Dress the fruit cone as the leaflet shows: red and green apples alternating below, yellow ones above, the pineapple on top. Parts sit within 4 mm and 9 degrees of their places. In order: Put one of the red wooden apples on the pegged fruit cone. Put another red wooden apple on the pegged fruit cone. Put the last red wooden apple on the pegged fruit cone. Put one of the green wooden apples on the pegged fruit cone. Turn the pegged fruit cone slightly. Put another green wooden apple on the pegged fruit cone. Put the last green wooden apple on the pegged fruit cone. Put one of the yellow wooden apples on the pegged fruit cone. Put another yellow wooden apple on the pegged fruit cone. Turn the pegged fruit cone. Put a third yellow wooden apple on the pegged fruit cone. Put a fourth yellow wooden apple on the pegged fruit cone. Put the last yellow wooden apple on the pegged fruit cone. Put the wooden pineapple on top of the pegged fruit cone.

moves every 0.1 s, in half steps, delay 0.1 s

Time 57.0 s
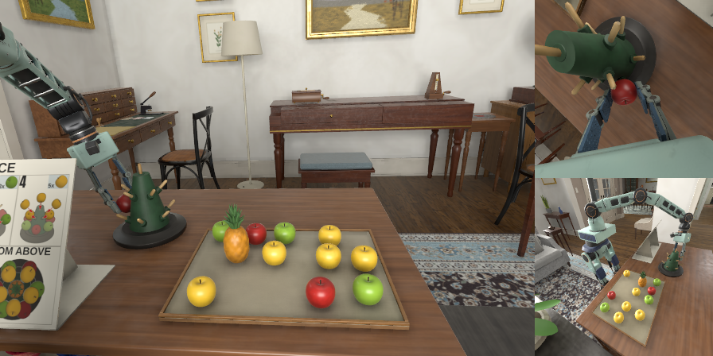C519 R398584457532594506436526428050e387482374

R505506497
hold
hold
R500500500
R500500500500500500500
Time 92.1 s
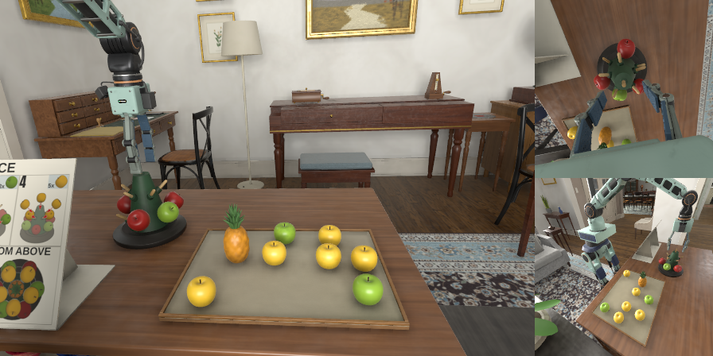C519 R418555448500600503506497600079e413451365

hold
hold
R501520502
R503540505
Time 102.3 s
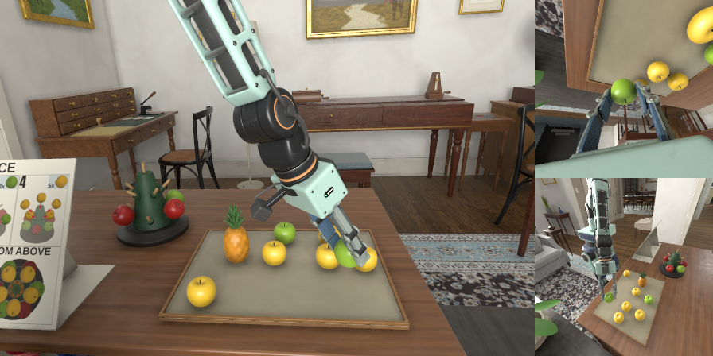C519 R526575375546587520447508584049e452439342

R428432548482466492500
R427430551482466492500
R428432548482466492500
R426436551482466492500
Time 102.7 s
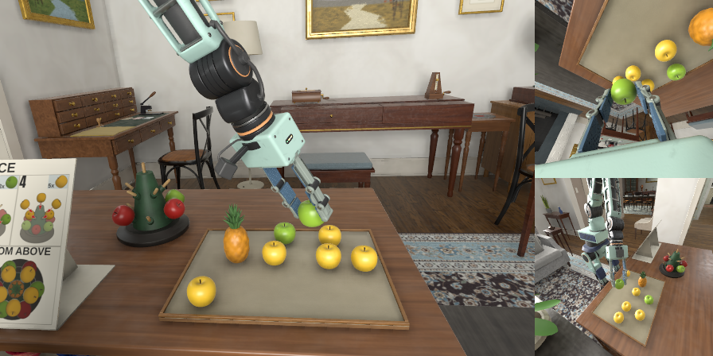C519 R511560385546587520428523566049e433430342

R423442551482468492500
R419448553482468492500
R416456554482468492500
R411468555481466490500
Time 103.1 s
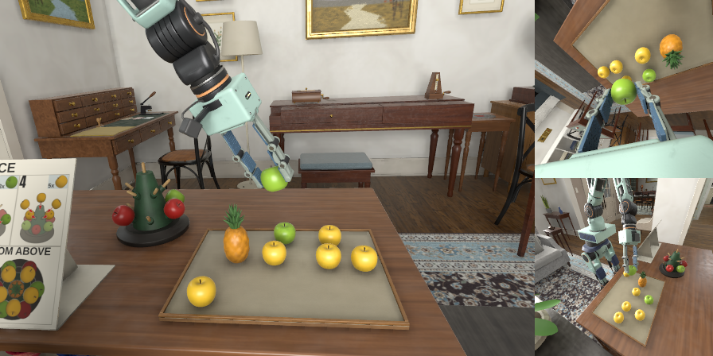C519 R495547396546587520416535542049e419424338

R410476556481466490500
R408484556482466492500
R406490557482468492500e474504507
R405494556482468492500e476508511
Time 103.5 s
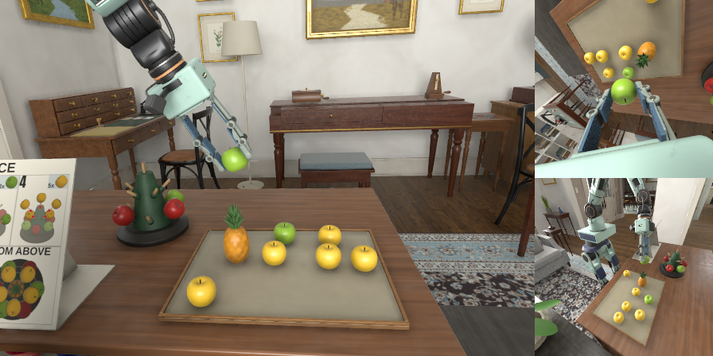C519 R476542409547586519412545515049e409423337

R403494557482466492500e472512515
R405496556482466492500
R405496556482466492500
R405496556482468492500
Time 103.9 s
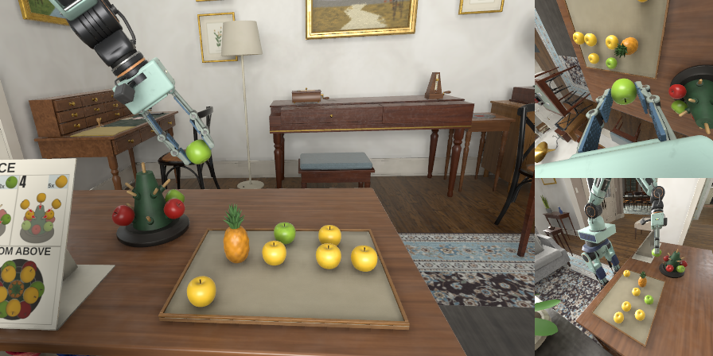C519 R455540421548586519415551486049e403426341

R405494556482468492500
R405494556482466492500
R409496554482468492500
R405496556483470493500
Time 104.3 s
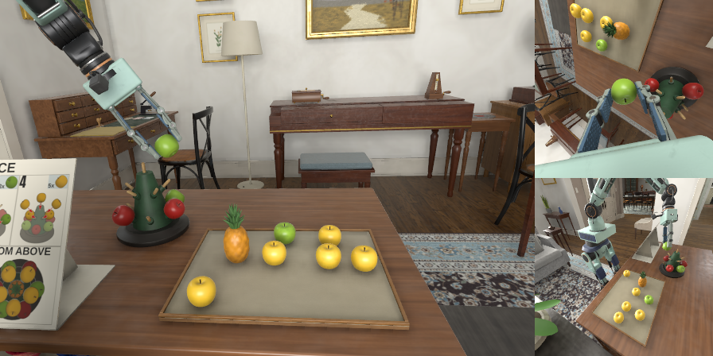C519 R435539433549585518425552459049e397431346

R403496557485474492500
R403494557491482496500
R402496558
R403506557500498500500
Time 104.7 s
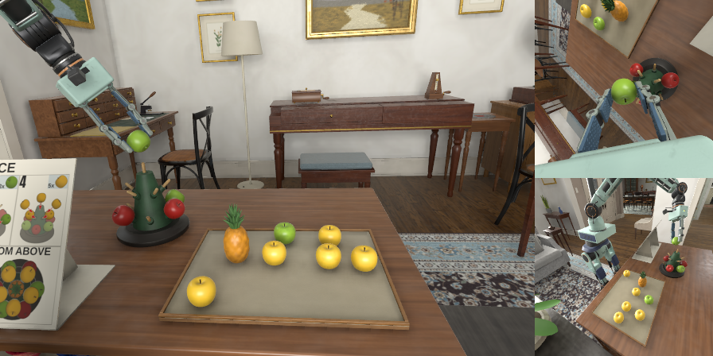C519 R415538446550585517437549440049e391441354

R408522552
R417548545
R430572535
R454594520
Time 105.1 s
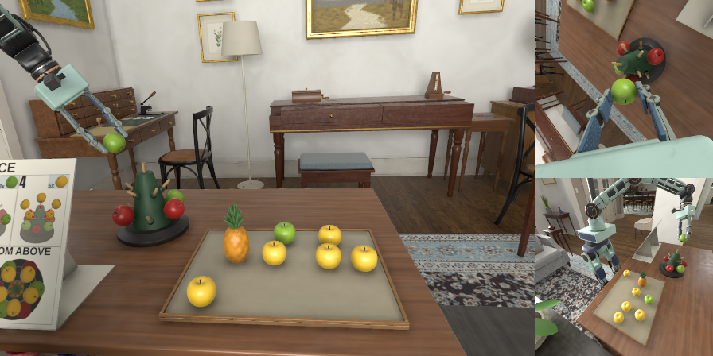C519 R395543457550585517437549439049e383458364

R477606508
R490612499
R497608495
R506584494
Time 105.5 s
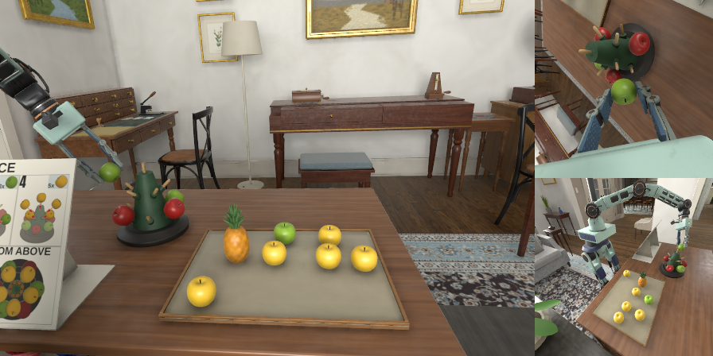C519 R388565459550585517438549439049e378474368

R513554495
R512524496
R505506497
hold
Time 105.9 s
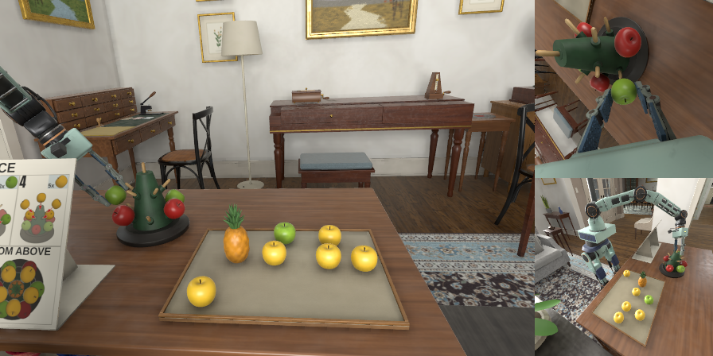C519 R390578458550585518438549439049e378479370

hold
hold
R504502500
R508504498
R511506499
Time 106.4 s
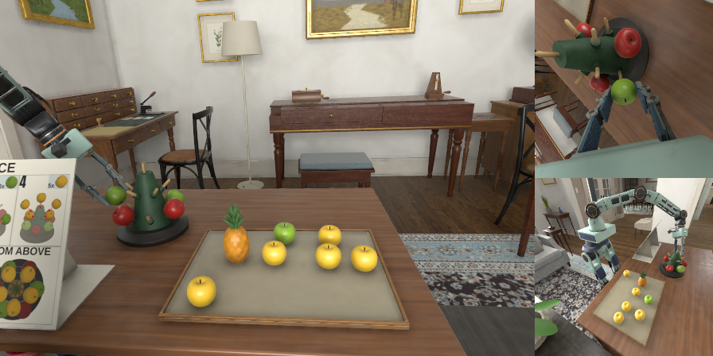C519 R390578458549585518437549439049e378479370

R509506500
R508508498
R508508498
R508506498
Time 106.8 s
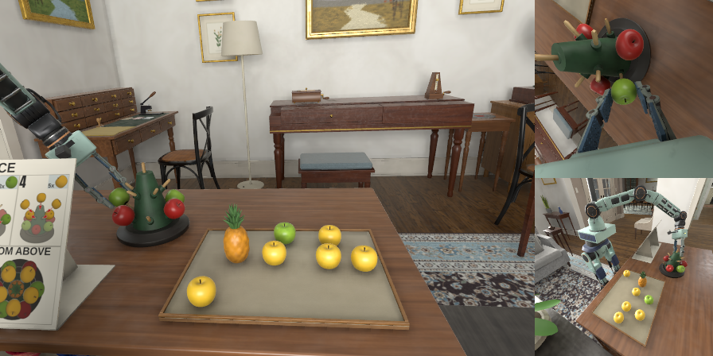C519 R392580457549585518437549439049e378479370

R508506498
R509506495
R509508495
R508508498
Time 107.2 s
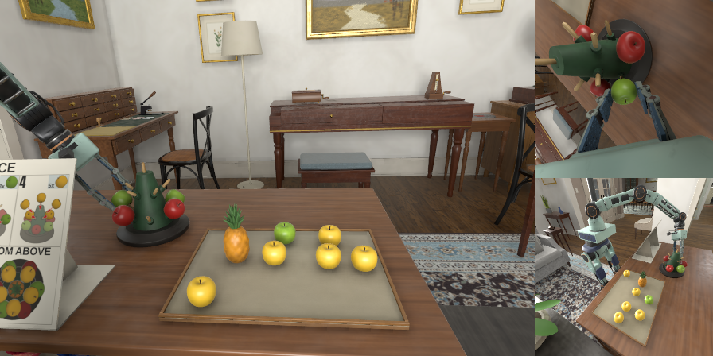C519 R394581457550585518437549439049e379478370

R508508498
R508508498
R510508497
R510508497
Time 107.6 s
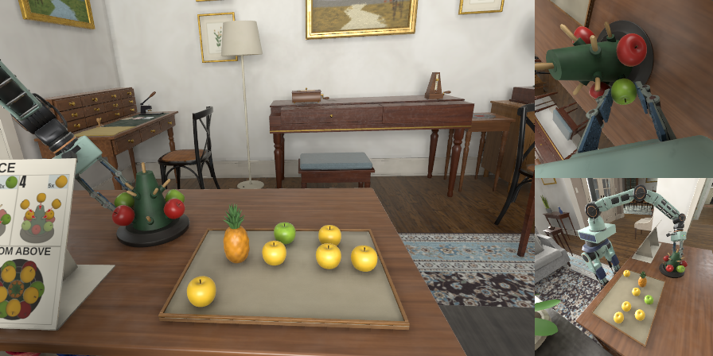C519 R396583456549585518437549439049e379478370

R508506498
R506506499
R506504499
R504502498
